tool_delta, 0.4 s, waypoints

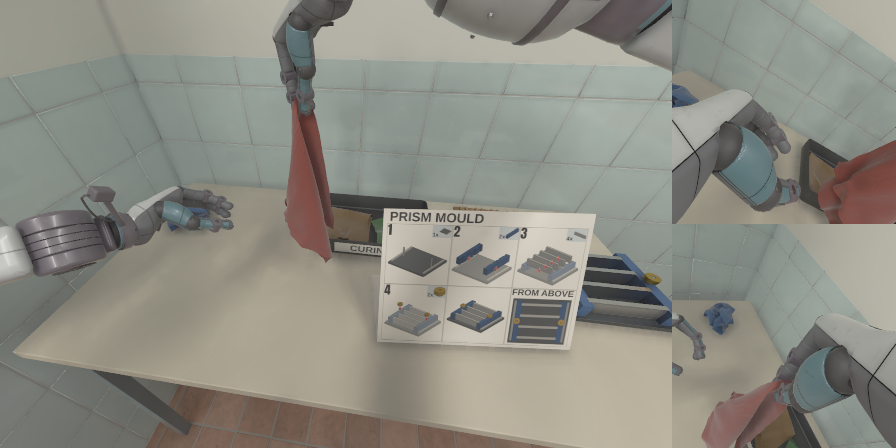R -59 136 495, 0 100 0, -52 0 86, 0, tips 20 53 153, 30 66 156, 5 62 154. L -249 362 460, 83 47 28, 33 -1 -95, 39, tips 21 -28 153, 30 -87 155, 6 -87 154. Base. Head 6 40. Camera 588, 0 64 77, 100 0 0

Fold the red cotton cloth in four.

R497503500500500467500t504528488i498479491m501493496 L500500500t500500500i500500500m500499500 B500500500
